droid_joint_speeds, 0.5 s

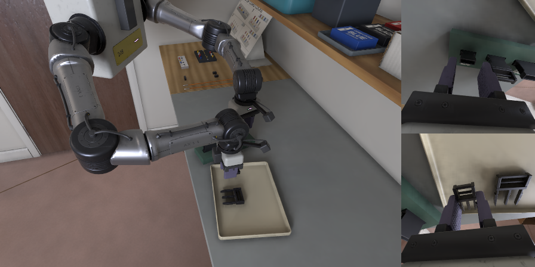R joints 64 50 -72 91 74 -87 10, 557 -320 46, 1 1 -100, 48 -88 0, 28. L joints 78 -10 -86 55 76 -88 20, 564 -139 82, 0 0 -100, -70 -71 0, 38. Torso joints 272. Camera 633 -827 642, -23 72 -66, 96 29 -2

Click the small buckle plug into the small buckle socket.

[-0.22, 0.30, 0.24, 0.58, 0.08, 0.62, -0.08, 0.78, 0.02, 0.09, 0.23, 0.23, 0.21, -0.08, 1.22, 0.59, -0.002]
